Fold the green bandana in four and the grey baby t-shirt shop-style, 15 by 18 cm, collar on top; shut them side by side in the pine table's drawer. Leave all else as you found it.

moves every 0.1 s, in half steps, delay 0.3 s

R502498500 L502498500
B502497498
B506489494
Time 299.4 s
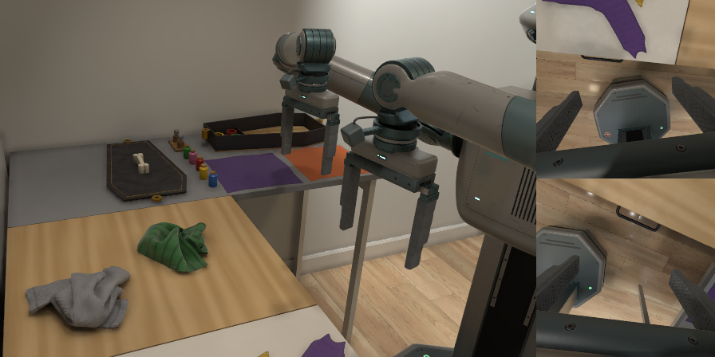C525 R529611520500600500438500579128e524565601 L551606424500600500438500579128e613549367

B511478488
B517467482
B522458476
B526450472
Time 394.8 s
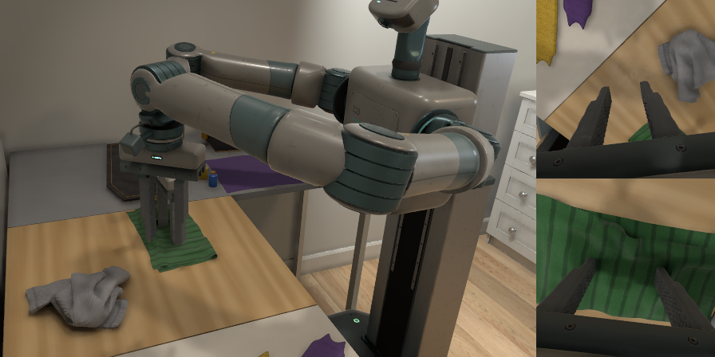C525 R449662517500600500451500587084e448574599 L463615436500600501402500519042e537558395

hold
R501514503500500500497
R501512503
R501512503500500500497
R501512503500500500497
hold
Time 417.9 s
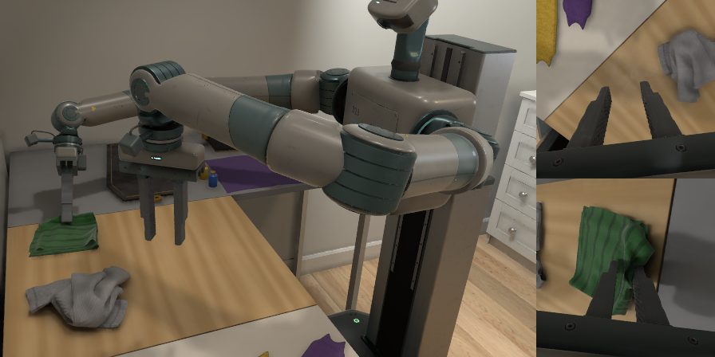C525 R385659520510582443470557577022e450597606 L463615436500600501402500519042e537558395

R511428542520508503500
R522422535520510503500e504436531
R531422527521514501500
R537424521521518501500
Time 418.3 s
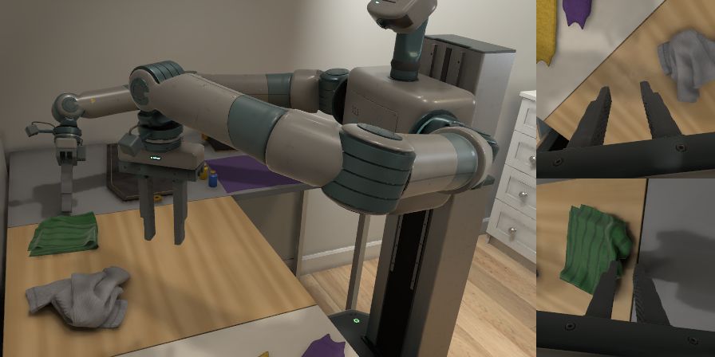C525 R382654530508585447471552580022e450591611 L462615436500600500402500519042e537558395

R547430512522520499500
R554434503522522499500
R561438495522522499500
R566442486520520498500
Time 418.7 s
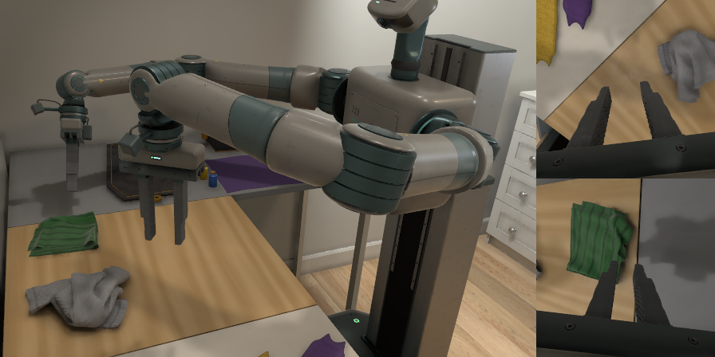C525 R388641535503591458478541588022e452581617 L463615436500600500402500519042e537558394

R568448481520520498500
R570454475518518498500
R571460471518518498500
R572466469516516497500
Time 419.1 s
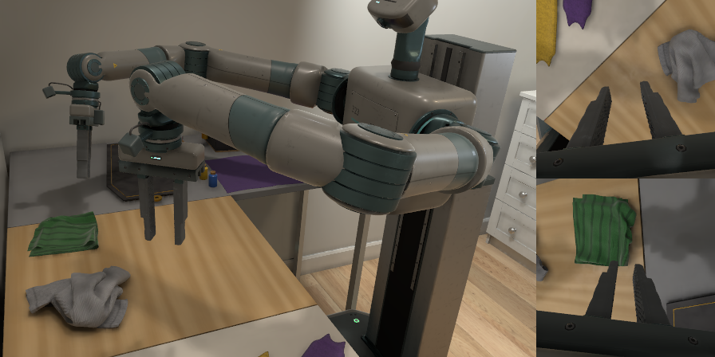C525 R396633534499595468488532594022e453573619 L463615436500600500402500519042e537558394

R563472471513514498500
R551480475509510499500
R533486484
hold
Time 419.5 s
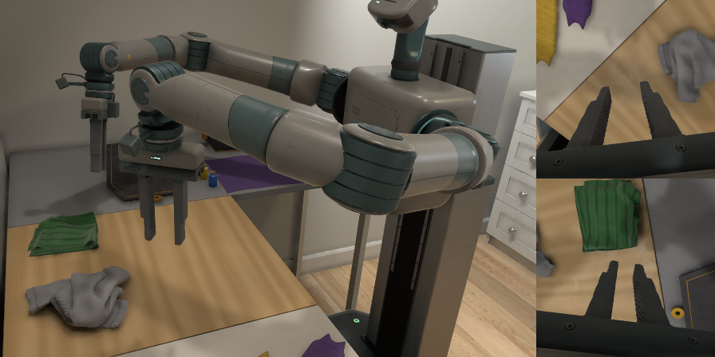C525 R408626529497597478499522597022e453567617 L463615436500600500402500519042e537558395

hold
hold
R503498499
hold
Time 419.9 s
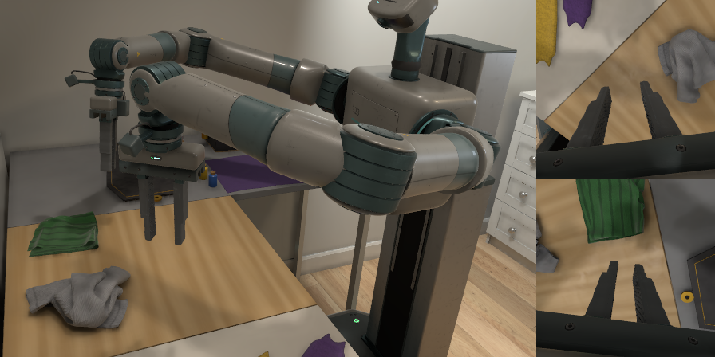C525 R411625527497598480501520598022e453566616 L463615436500600501402500519042e537558395

hold
hold
R503498499
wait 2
R506500487502494501524
R513502475504486501500e492494468
R520506454507474504500
R525510439506464506500
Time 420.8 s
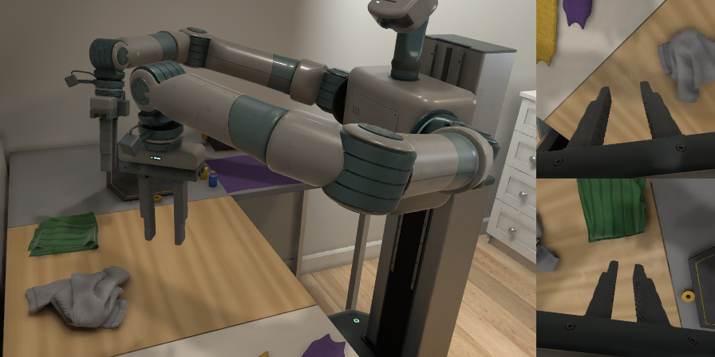C525 R412625526497598480501520598030e453566615 L463615436500600500402500519042e537558394

R528514429508458507500
R527518427508456507500
R528520425508456507500
R528524425508456507500
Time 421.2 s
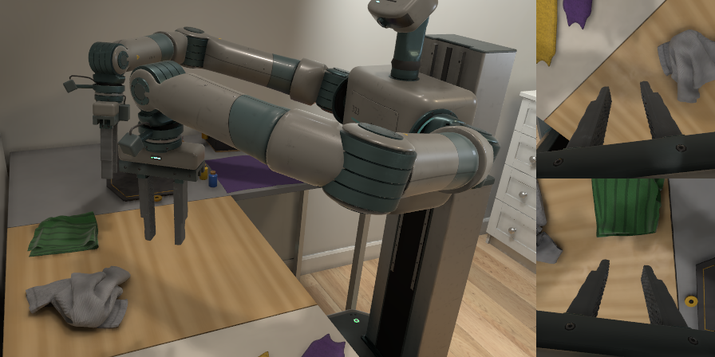C525 R415627516498599483481516597046e451565607 L463615436500600500402500519042e537558394

R528528423508456507500
R528530423508456507500
R526532422508456507500e495510408
R526534422508456507500
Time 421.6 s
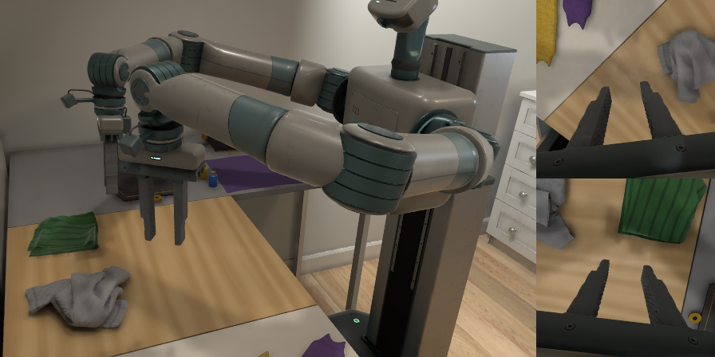C525 R419631504498599488458510590046e449566595 L463615436500600500402500519042e537558394

R526534422509456505500
R527534420509456505500
R528536417508456503500
R530540411508454501500
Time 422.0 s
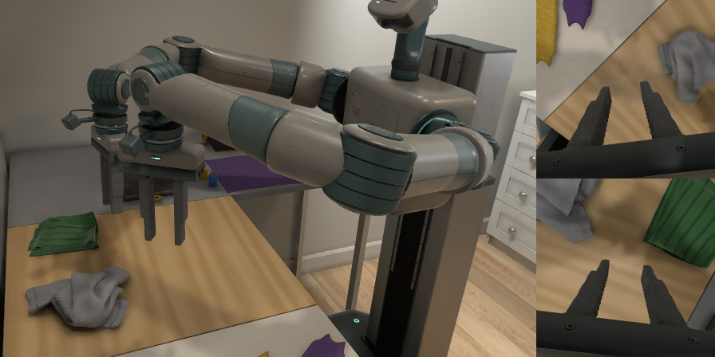C525 R423637492498600492437505577046e448567581 L463615436500600501402500519042e537558395

R530546411508454501500
R529554415509456499500
R523566432506462500500
R517578449506468500500
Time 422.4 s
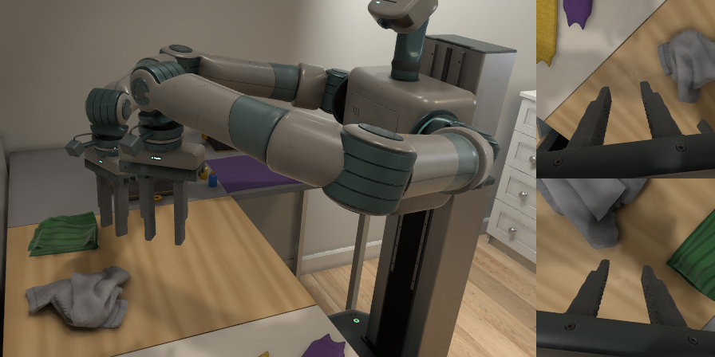C525 R427643478499600497419501559046e450571565 L463615436500600501402500519042e537558395

R512576470
R507568485502488501500
R503544497
hold
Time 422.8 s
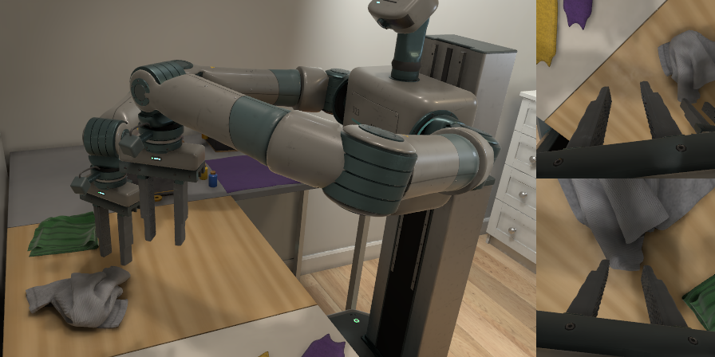C525 R430655469500600500411500545046e453578552 L463615435500600501402500519042e537558395

R502506501
hold
hold
L501498503
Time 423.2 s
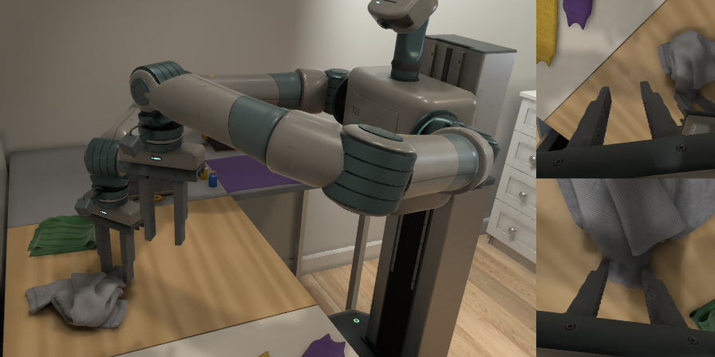C525 R430660469500600500410499544046e453581551 L463615435500600501402500519042e537558394

hold
R501498504
hold
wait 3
R501500503
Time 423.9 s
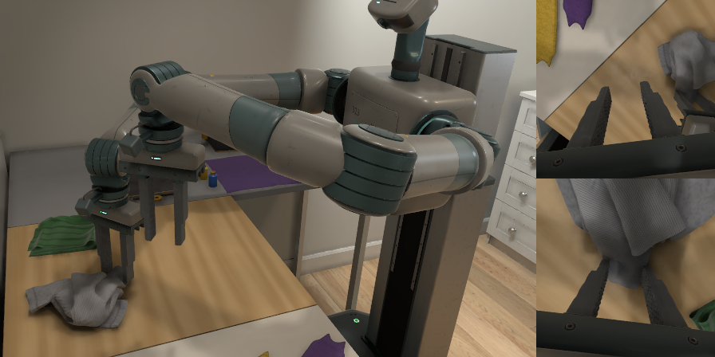C525 R430660469500600500410499544046e453582551 L463615436500600501402500519042e537558395

R501502503
R501506503
R501508503
R501510503
R501510503
R501508503
hold
